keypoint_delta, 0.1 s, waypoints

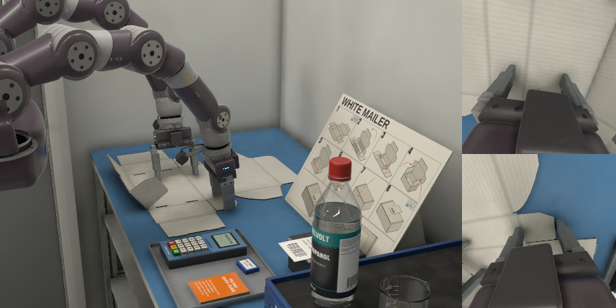R -23 696 1474, 10 99 10, 37 6 -93, 70. L -151 696 1630, 9 96 -25, -94 0 -34, 93. Base. Camera 1494, 0 37 93, 100 1 0

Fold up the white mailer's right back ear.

R497505507500501502501501502 L499511499496500496504500499
